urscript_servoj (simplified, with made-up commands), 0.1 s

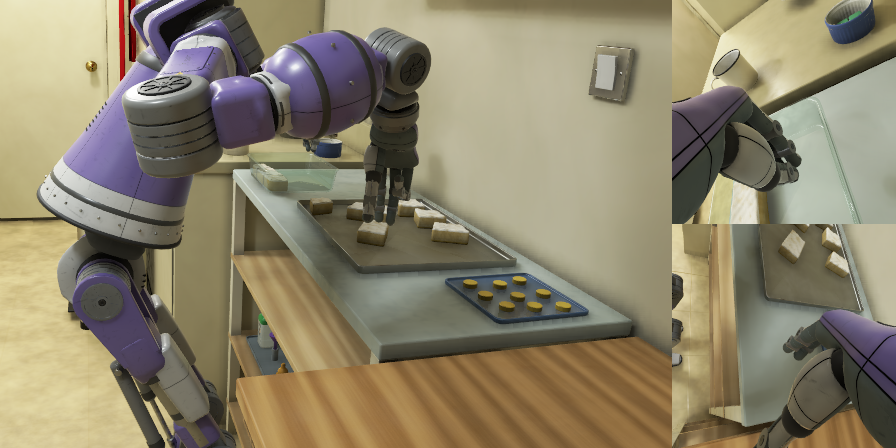R joints 140 119 -108 133 99 -89 -37, 236 -382 178, -15 -21 -97, 56 79 -26, 96, tips 15 -12 123, 23 106 124, 6 106 125, -10 40 66. L joints 52 65 -31 99 36 -115 115, 415 498 104, 0 0 -100, 23 -97 0, 0, tips 15 -40 125, 24 -50 125, 6 -50 125, -10 -40 66. Torso joints 477. Base. Camera -140 -1239 441, 33 90 -29, 94 -32 7
right: servoj([2.4491, 2.0701, -1.8813, 2.3204, 1.7303, -1.5481, -0.6434])
right: rq_move(0)
right: set_thumb([0.015, -0.012, 0.123])
right: set_index([0.023, 0.106, 0.124])
right: set_middle([0.006, 0.106, 0.125])
right: set_ring([-0.010, 0.040, 0.066])
left: servoj([0.9069, 1.1377, -0.5368, 1.7270, 0.6362, -2.0082, 2.0044])
left: rq_move(255)
left: set_thumb([0.015, -0.040, 0.125])
left: set_index([0.024, -0.050, 0.125])
left: set_middle([0.006, -0.050, 0.125])
left: set_ring([-0.010, -0.040, 0.066])
set_torso([0.477])
set_base([0.000, 0.000, 0.0000])

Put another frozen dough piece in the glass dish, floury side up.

right: set_middle([0.005, 0.106, 0.125])
left: servoj([0.9091, 1.1382, -0.5426, 1.7366, 0.6365, -2.0061, 1.9865])
left: set_thumb([0.015, -0.041, 0.124])
left: set_index([0.024, -0.051, 0.126])
left: set_middle([0.006, -0.051, 0.125])
left: set_ring([-0.010, -0.040, 0.065])
set_base([0.000, 0.000, -0.0001])
